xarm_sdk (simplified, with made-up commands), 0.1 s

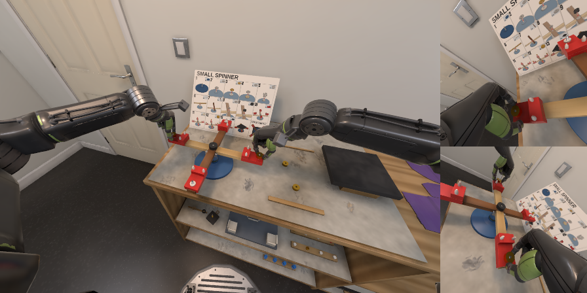R 472 -122 133, 0 0 -100, 76 65 0, 7, tips 15 32 124, 15 63 125, 6 44 67, -9 40 60, -21 40 54. L 566 224 133, 0 -1 -100, -99 -11 0, 19, tips 15 -23 124, 15 -71 125, 6 -43 74, -10 -40 66, -21 -40 59. Base. Head 3 44. Camera 105 4 512, 72 4 -69, 5 -100 0
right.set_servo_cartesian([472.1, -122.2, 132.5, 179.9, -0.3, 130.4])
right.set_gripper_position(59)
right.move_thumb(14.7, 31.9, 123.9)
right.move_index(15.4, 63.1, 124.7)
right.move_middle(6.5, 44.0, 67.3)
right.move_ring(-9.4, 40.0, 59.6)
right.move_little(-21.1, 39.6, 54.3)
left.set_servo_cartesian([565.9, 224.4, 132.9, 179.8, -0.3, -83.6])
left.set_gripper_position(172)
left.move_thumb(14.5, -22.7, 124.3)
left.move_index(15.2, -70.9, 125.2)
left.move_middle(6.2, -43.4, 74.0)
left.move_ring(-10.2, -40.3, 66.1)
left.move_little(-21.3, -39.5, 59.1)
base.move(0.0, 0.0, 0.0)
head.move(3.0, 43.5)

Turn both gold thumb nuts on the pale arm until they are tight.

right.set_servo_cartesian([472.8, -121.3, 132.4, 180.0, -0.3, 108.4])
right.set_gripper_position(0)
right.move_thumb(17.4, 46.2, 119.6)
right.move_index(17.2, 51.6, 121.2)
right.move_middle(6.5, 44.0, 65.3)
right.move_ring(-9.9, 40.5, 57.8)
right.move_little(-21.1, 40.5, 52.6)
left.set_servo_cartesian([567.1, 224.2, 132.9, 179.8, -0.3, -62.8])
left.set_gripper_position(171)
left.move_thumb(14.6, -22.8, 124.4)
left.move_index(15.0, -70.9, 125.4)
left.move_middle(6.1, -43.5, 74.3)
left.move_ring(-10.3, -40.2, 65.3)
left.move_little(-21.6, -39.5, 58.6)
base.move(0.0, 0.1, 0.0)
